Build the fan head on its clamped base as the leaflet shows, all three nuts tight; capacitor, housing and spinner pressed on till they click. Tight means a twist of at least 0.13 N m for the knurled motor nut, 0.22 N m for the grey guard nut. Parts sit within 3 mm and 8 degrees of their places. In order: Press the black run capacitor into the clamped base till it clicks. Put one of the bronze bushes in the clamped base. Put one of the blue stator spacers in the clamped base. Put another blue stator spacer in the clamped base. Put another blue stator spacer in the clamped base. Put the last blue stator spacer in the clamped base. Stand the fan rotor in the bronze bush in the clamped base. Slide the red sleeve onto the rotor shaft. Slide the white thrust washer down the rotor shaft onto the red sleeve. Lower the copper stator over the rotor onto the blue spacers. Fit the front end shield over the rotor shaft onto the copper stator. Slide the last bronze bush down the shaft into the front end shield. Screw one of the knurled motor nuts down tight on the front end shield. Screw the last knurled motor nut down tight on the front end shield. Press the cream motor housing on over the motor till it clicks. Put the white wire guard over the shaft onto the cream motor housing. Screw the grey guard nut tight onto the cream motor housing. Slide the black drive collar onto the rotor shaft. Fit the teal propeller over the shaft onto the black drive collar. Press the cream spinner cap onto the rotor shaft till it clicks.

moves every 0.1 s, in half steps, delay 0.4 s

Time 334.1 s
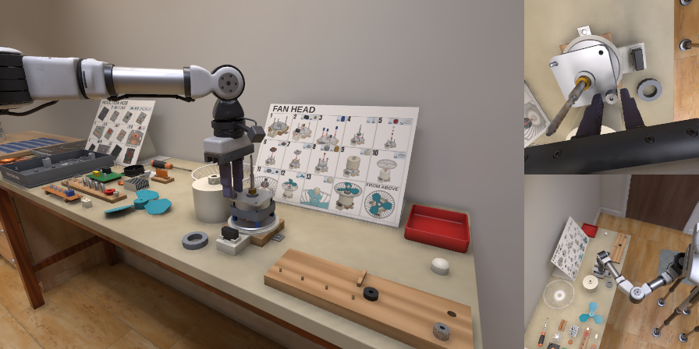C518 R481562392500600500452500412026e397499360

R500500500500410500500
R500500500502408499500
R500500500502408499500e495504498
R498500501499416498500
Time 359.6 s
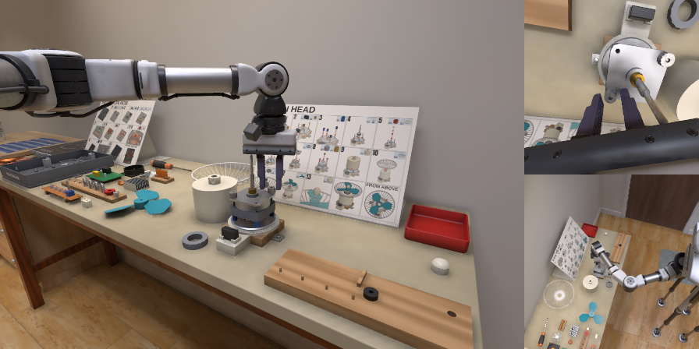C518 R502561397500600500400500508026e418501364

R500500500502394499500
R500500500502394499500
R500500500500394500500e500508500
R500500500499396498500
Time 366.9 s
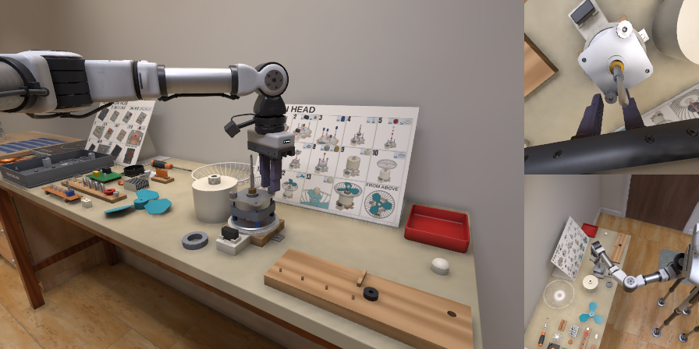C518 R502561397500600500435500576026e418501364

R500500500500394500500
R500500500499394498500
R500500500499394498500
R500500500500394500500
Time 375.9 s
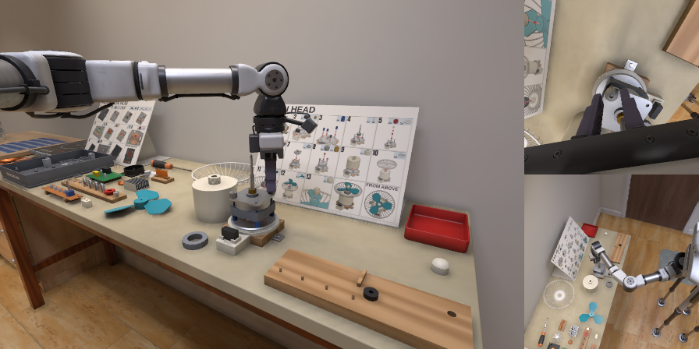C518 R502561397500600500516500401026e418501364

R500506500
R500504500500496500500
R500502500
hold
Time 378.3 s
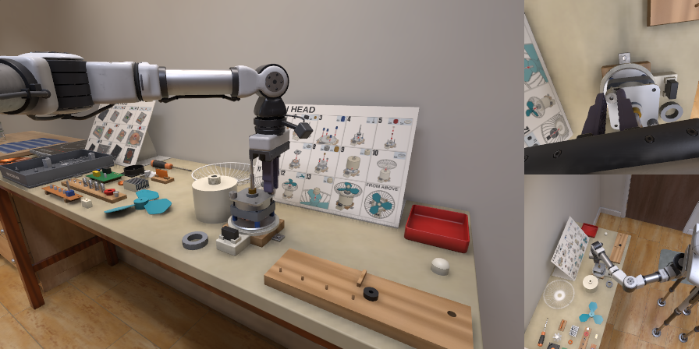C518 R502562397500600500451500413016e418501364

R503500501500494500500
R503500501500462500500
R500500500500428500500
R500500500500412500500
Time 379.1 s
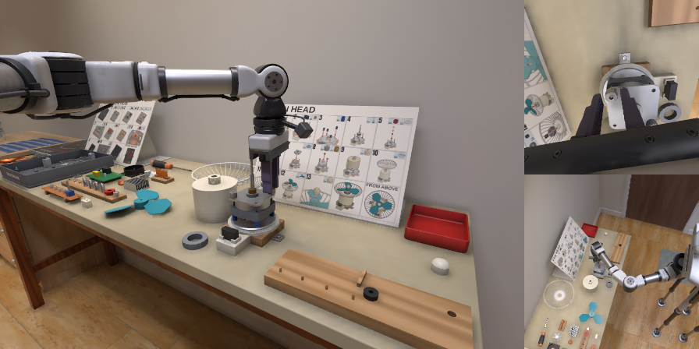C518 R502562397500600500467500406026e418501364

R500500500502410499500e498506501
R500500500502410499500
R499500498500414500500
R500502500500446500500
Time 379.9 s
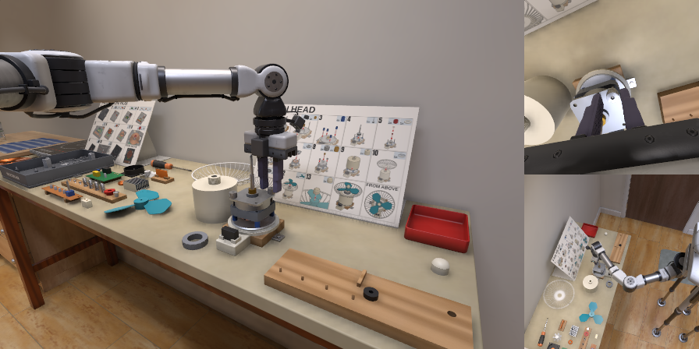C518 R502562397500600500583500445026e418501364

R500500500
hold
hold
hold
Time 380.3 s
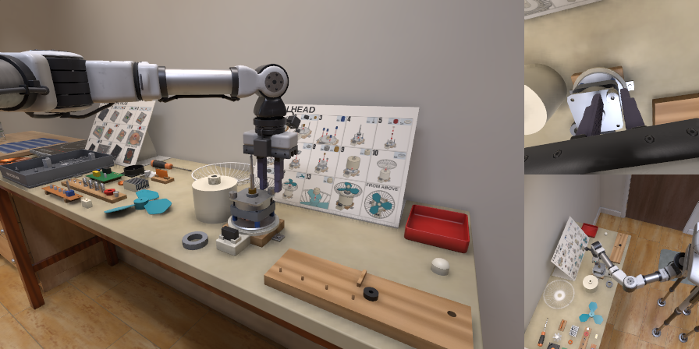C518 R502562397500600500588500452026e418501364

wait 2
R498500501500538500500
R498500501500576500500
R498500501500590500500
R498500501501592502500
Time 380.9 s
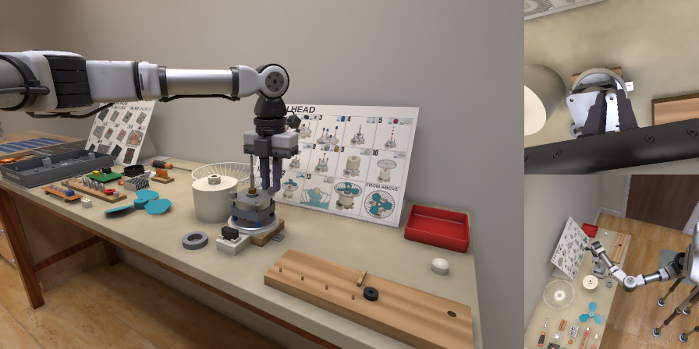C518 R502562397500600500588500452016e418501364

R498500501501592502500
R498500501501590502500
R498500501501590502500
R498500501501592502500
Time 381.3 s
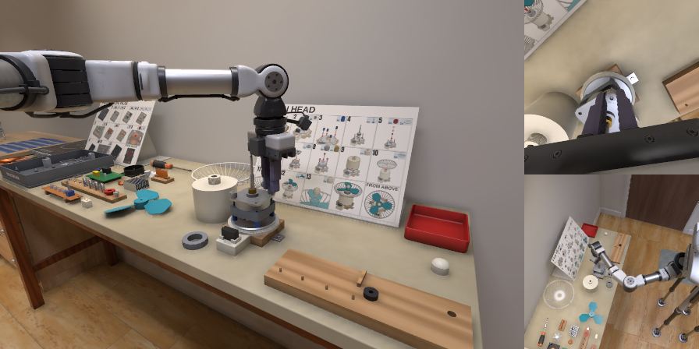C518 R502562397500600500553500415016e418501364

R497500499501592502500
R497500499500586500500
R497500499500554500500
R497500499500522500500
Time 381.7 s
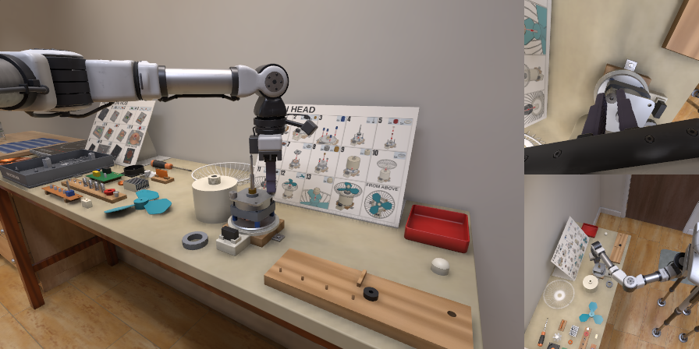C518 R502562397500600500489500401016e418501364

hold
R497500499501500502500
hold
hold
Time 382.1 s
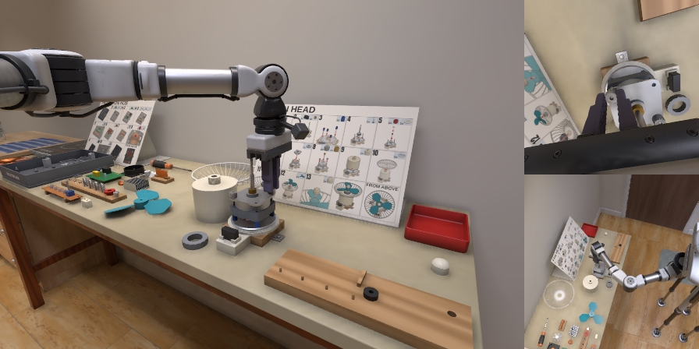C518 R502562397501600500444500417016e418501364

R497500499500500500510
hold
hold
hold
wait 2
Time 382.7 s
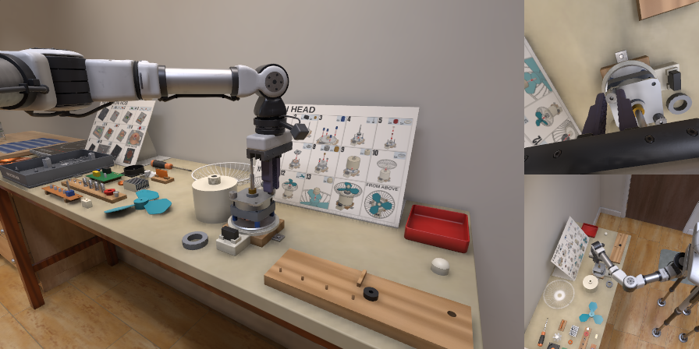C518 R502562397500600500443500418016e418500364

R500500500500494500500
R500500500500462500500e501508502
R500500500500428500500
R500500500500412500500
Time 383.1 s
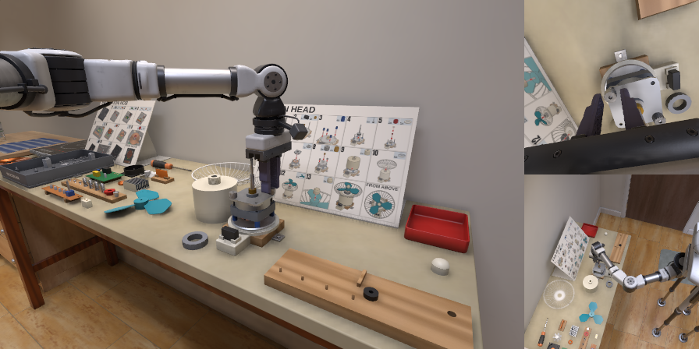C518 R502562397500600500443500418026e418500364

R500500500500410500500
R502500499499410498500
R503500501499410498500
R500500500500410500500
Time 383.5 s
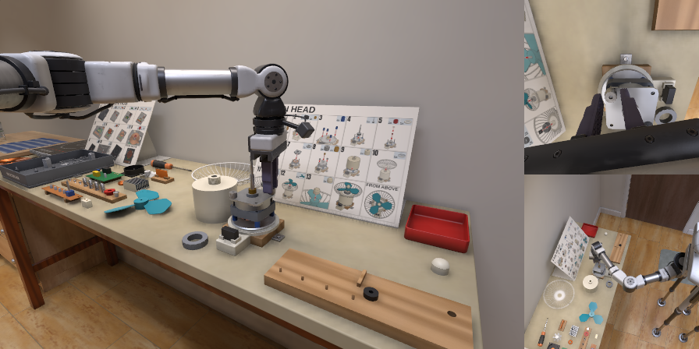C518 R502562397500600500475500403026e418501364

R500500500500408500500
R500500500500408500500
R500500500500416500500
R500500500500448500500
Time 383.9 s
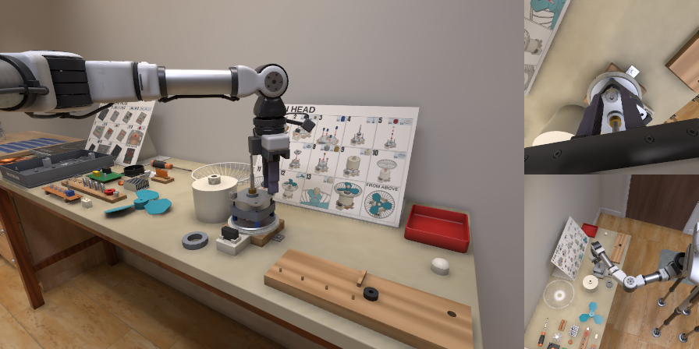C518 R502562397500600500540500408026e418501364

R500500500500480500500
hold
R500500500500500500474
hold
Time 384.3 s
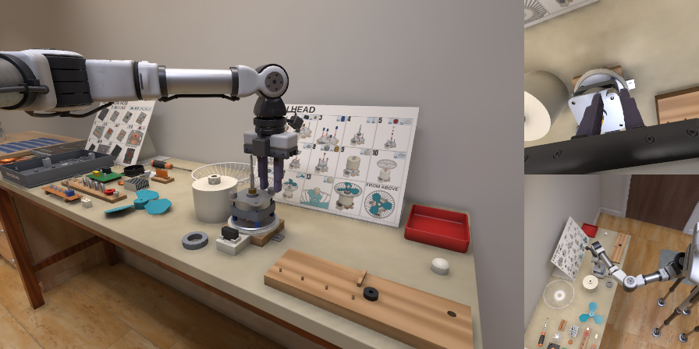C518 R502562397500600500586500449026e418501364

hold
hold
hold
hold
R498500501500506500500
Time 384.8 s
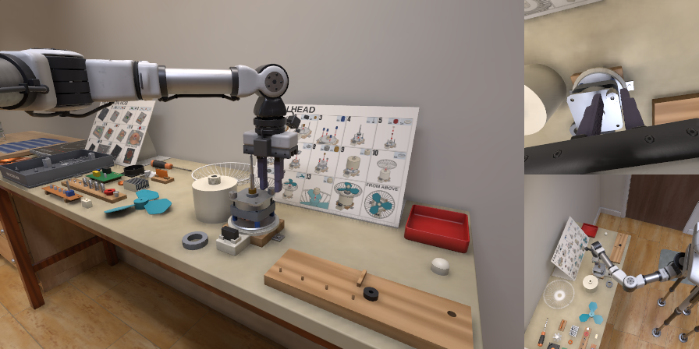C518 R502562397500600500588500452026e418501364

R498500501500534500500
R498500501500564500500
R498500501501580502500
R498500501501578502500
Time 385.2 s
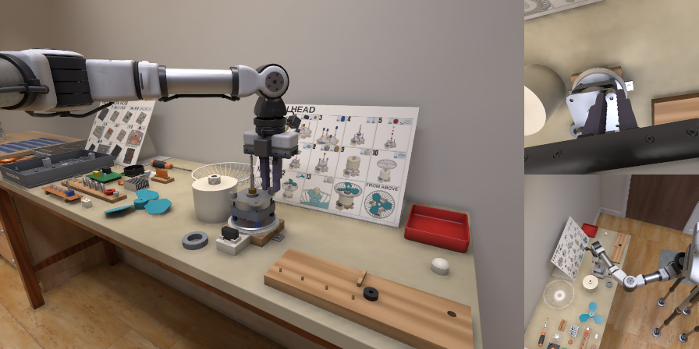C518 R502562397500600500588500452016e418501364

R498500501500550500500
hold
hold
hold
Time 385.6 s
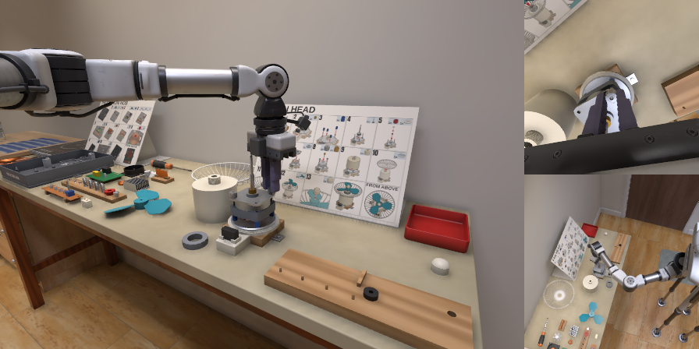C518 R502562397500600500558500419016e418500364

R498500501501518502500
R498500501501530502500
R498500501500522500500
hold
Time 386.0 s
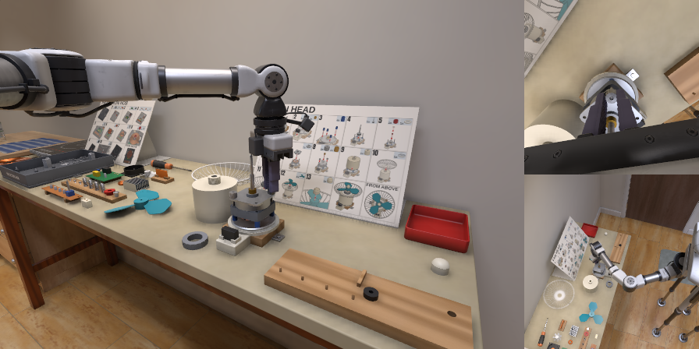C518 R502562397500600500546500411016e418500364

hold
R498500501501502502510
hold
hold
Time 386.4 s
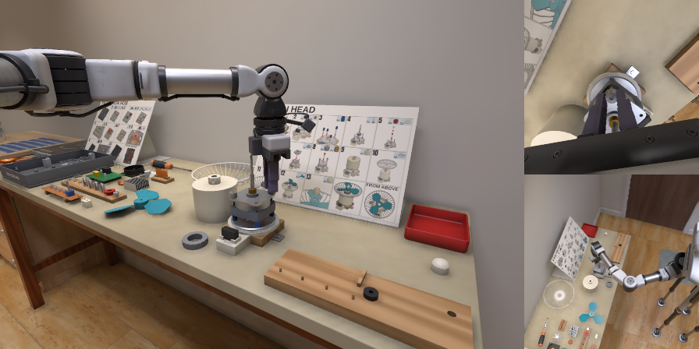C518 R502562397500600500533500406016e418500364

hold
hold
hold
R499498498
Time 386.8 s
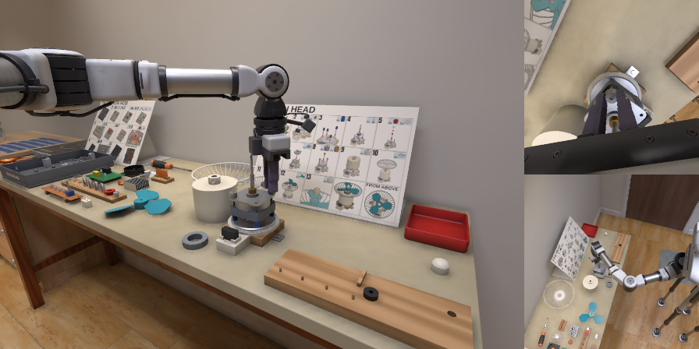C518 R502562397500600500533500405016e418500364

R496486497
R489474497
R464476488e459494496
R435488479e429500492
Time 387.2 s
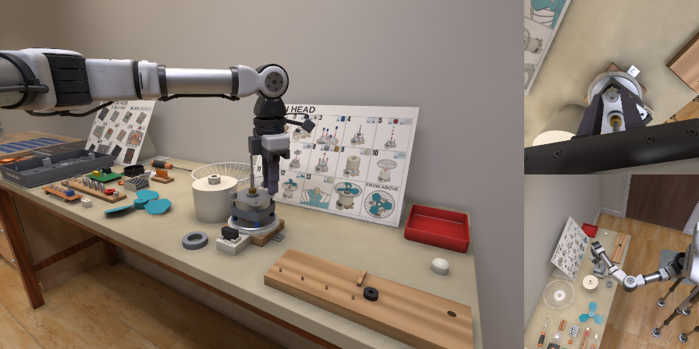C518 R502562397500600500532500405026e418500364

R416494481e415502488
R414492489499498498503
R431496500501492493500
R454498512505484488506
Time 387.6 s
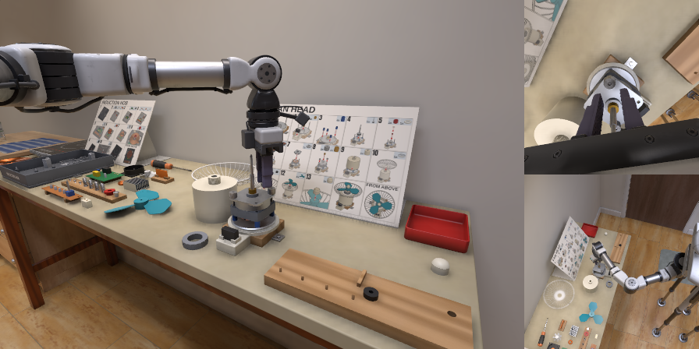C518 R496558395500600500532500405026e414499364

R470496519507476484500
R473494522508472482509
R474494524510472481500
R475496530510472481503
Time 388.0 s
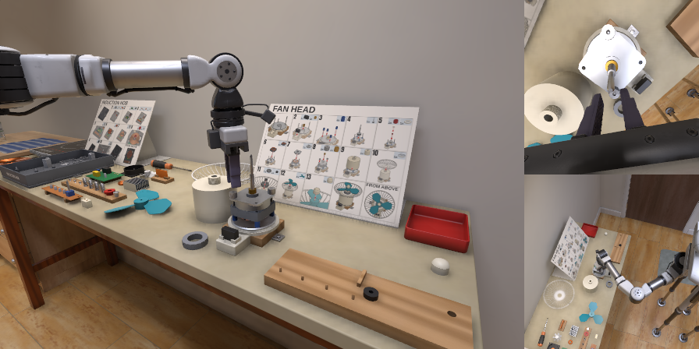C518 R480556394503600501536500407026e396499360

R476496532513472481500
R476494534514472483503
R476494534514472483500
R478496535515472485503
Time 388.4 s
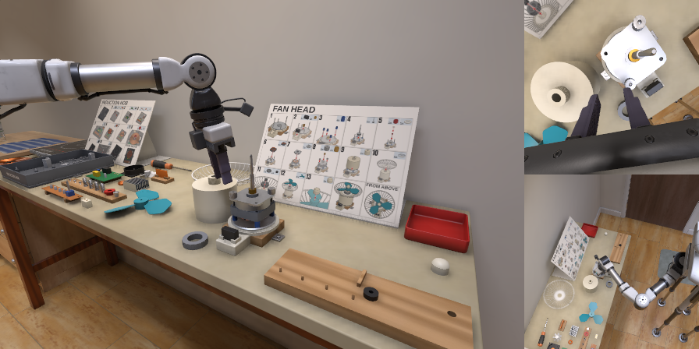C518 R475555399515598510554500416038e385501356

R479498532517472486500
R480498530517472486500
R482498529515474487500
R483500530513478490500
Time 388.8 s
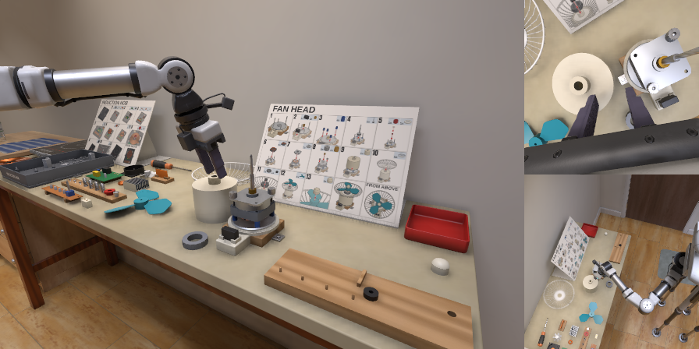C518 R469554406524594524571500429044e377504351

R486508528509488495500
R489514525503496498503
R494510515
hold
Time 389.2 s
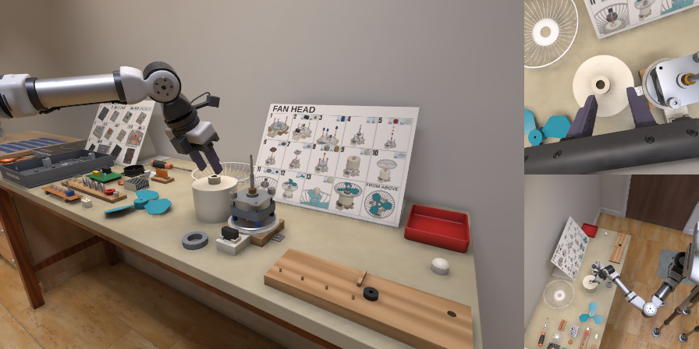C518 R465554413527588539583500445044e371508347

hold
hold
hold
hold
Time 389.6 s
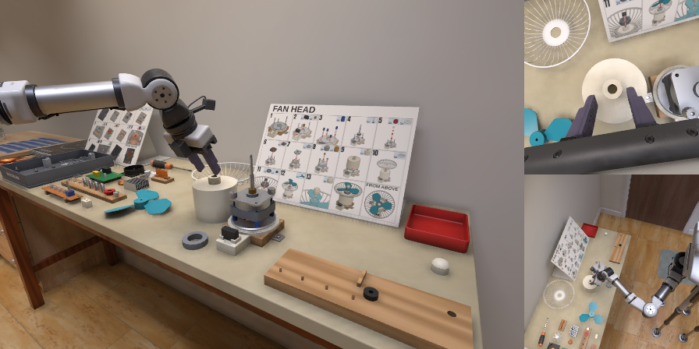C518 R464556417527587542585500448044e370510347

R503508505
R508518509
R509526511
R510526510
R509524511
R508520509
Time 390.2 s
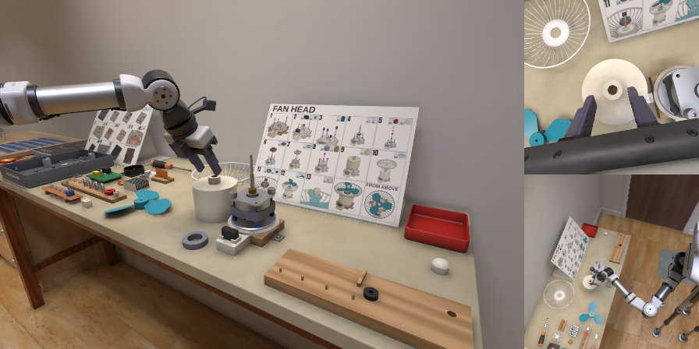C518 R464557417526587543585500448047e370510347

hold
R501504502
hold
R500500500500500500460
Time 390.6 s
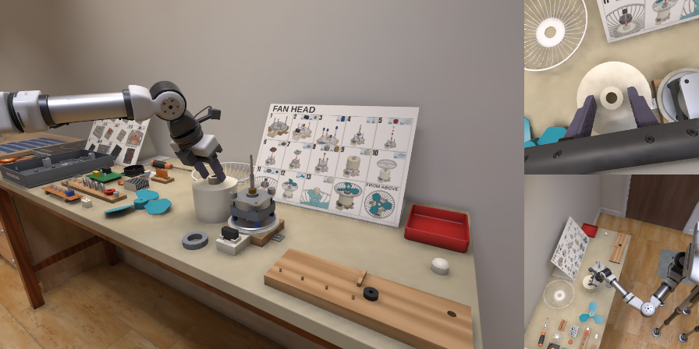C518 R466562420527587542585500447047e373513348

R500500500500500500460
R500500500500500500460
hold
R500500500500500500463
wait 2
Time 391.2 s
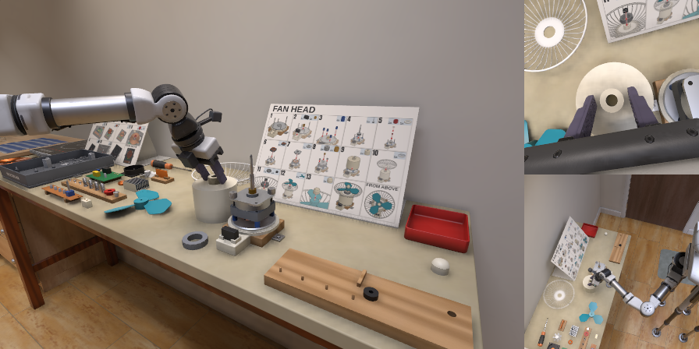C518 R466563420526587543585500447047e374513349

hold
R500482500
R500460500
R500432500
R502412499e501464506
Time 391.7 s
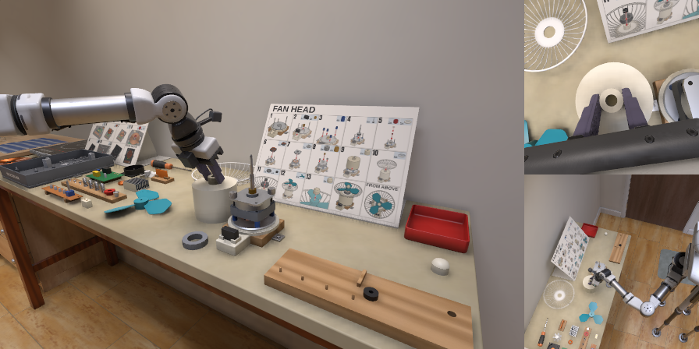C518 R466563420526587543585500447031e374513349

R500396500
R501388502
R501384502
R503388498
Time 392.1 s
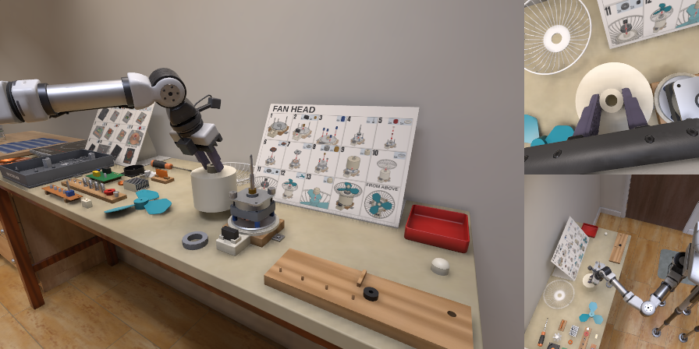C518 R466553420526587543585500447031e373509349

R513392486
R527402471
R551432448
R568464430
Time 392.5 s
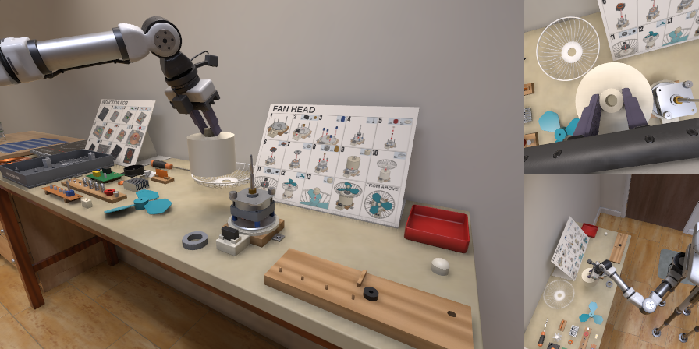C518 R466529420526587542585500447031e375498350

R577488420
R578500422
R568516437
R553532456
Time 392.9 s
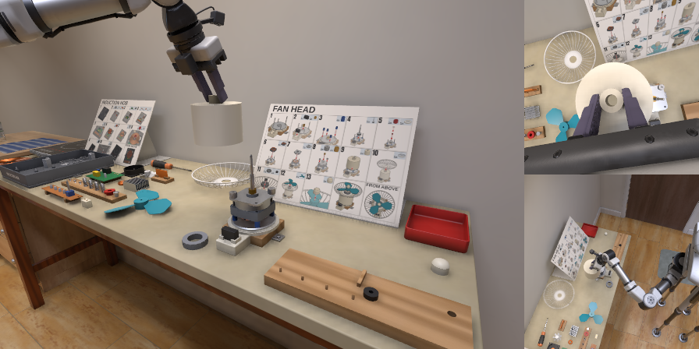C518 R474512412526587543585500447031e379487351

R531552478
R512568493
R503574501
R500570500
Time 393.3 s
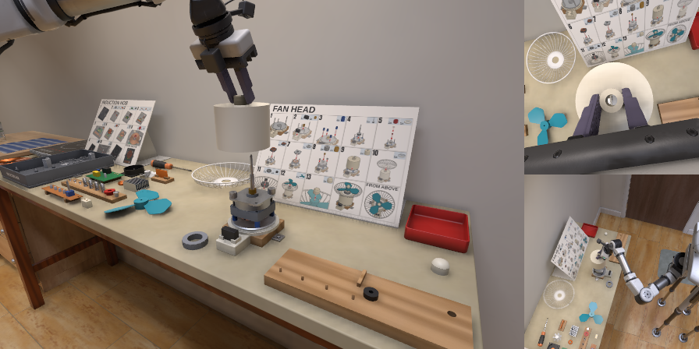C518 R489513397526587543585500448031e387482355

R500556500
R499542498
R499522498
hold
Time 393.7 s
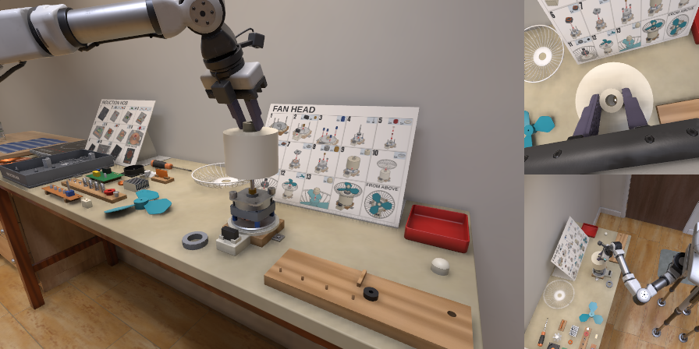C518 R492528396526587543585500447031e389488357

R498498501
hold
hold
hold
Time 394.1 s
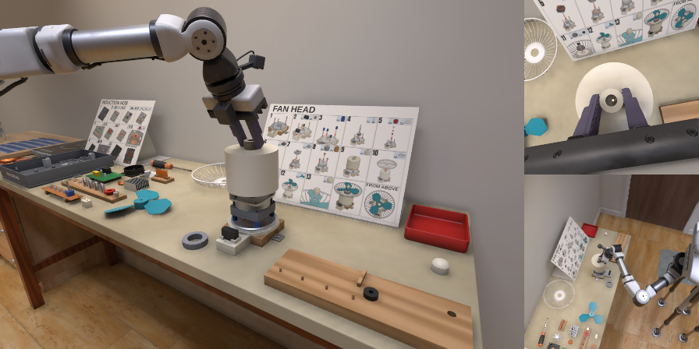C518 R492535396526587543585500447031e388493357

R500504500
R501508497
R501512497
R500514500
R500518500
R500522500
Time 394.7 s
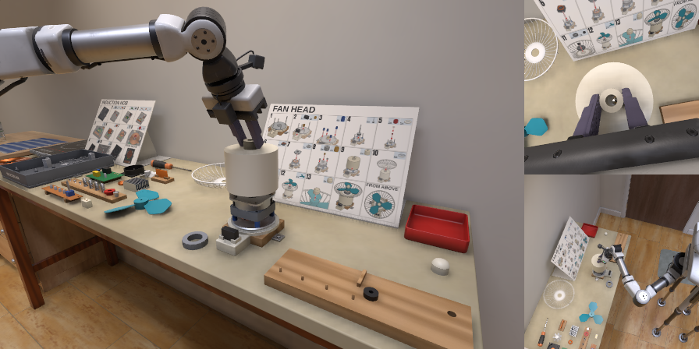C518 R492535396526587543585500447031e388493357

R500522500
R500520500
hold
R499502498
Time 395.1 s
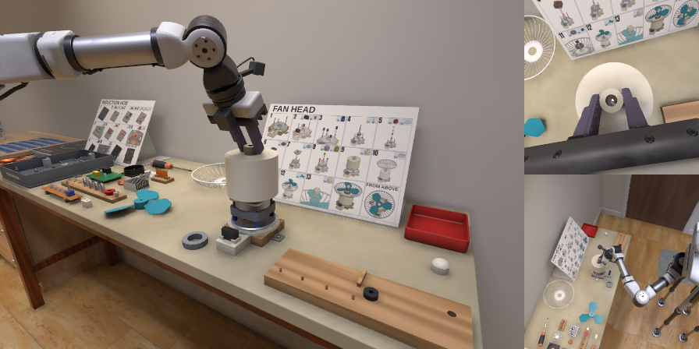C518 R492539396526587543585500447031e388494357

hold
hold
R500516500
R500532500
